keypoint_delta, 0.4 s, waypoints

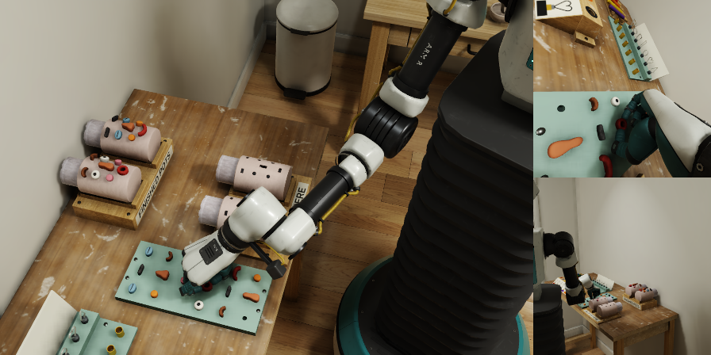R -111 1096 601, -12 99 11, -86 -5 -50, 9, tips 17 29 106, 18 62 107, 6 44 72, -10 40 64, -21 39 58. Base. Camera 1107, 1 78 62, 100 -1 0

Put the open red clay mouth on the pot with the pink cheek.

R500493500492499496507500505t501503499i500496499m500500495r500500495l501500496 B500500500
